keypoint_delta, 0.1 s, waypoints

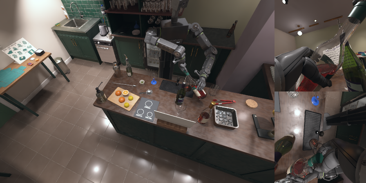R 340 822 839, 53 65 -55, -12 70 71, 26, tips 12 15 104, 20 54 106, 5 54 105, -9 36 47, -18 35 43. L 430 933 729, -63 57 -53, -1 68 74, 71, tips 12 5 104, 17 -83 106, 3 -74 107, -11 -74 103, -23 -79 90. Base. Camera 1141, -8 79 61, 99 10 0

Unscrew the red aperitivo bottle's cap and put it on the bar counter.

R495493506499511511503490489t500509499i499495499m500496499r500500500l500500500 L499497502502491488501511510t504441490i500529501m500517497r501505500l500500500 B500500500
